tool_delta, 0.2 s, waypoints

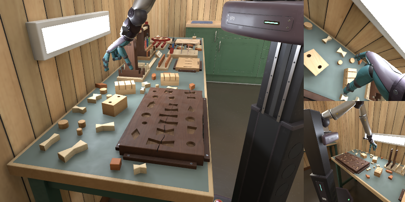R -149 283 930, 10 99 2, -97 10 22, 96, tips 15 -12 123, 23 106 124, 6 106 125, -10 40 66, -21 39 60. Base. Camera 429, 0 43 90, 100 1 0

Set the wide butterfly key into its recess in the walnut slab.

R521528493490505504500t500500500i499500500m499500500r500500500l500500500
